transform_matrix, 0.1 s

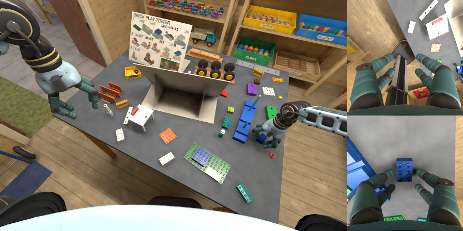R 443 -395 826, -7 6 -100, -72 -70 0, 44, tips 19 -30 131, 19 30 131, -19 30 131, -19 -30 131. L 362 290 1131, -8 -6 -99, 64 -77 -1, 44, tips 18 30 131, 19 -31 131, -19 -30 131, -19 30 131. Base. Head 4 56. Camera 124 5 1465, 56 4 -83, 7 -100 0
right matrix: 0.696 -0.715 -0.067 0.443 -0.712 -0.699 0.063 -0.395 -0.092 0.004 -0.996 0.826; gripper: 0.044; thumb: 0.019 -0.030 0.131; index: 0.019 0.030 0.131; middle: -0.019 0.030 0.131; ring: -0.019 -0.030 0.131
left matrix: 0.767 0.637 -0.082 0.362 0.634 -0.771 -0.057 0.290 -0.100 -0.008 -0.995 1.131; gripper: 0.044; thumb: 0.018 0.030 0.131; index: 0.019 -0.031 0.131; middle: -0.019 -0.030 0.131; ring: -0.019 0.030 0.131
base: 0.000 0.000 0.000
head: 0.072 0.978

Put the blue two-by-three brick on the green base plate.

right matrix: 0.696 -0.715 -0.064 0.443 -0.713 -0.699 0.063 -0.394 -0.090 0.002 -0.996 0.822; gripper: 0.036; thumb: 0.019 -0.028 0.131; index: 0.019 0.026 0.131; middle: -0.019 0.026 0.131; ring: -0.019 -0.027 0.131
left matrix: 0.767 0.637 -0.082 0.362 0.634 -0.771 -0.058 0.290 -0.100 -0.008 -0.995 1.130; index: 0.019 -0.030 0.131; middle: -0.019 -0.031 0.131
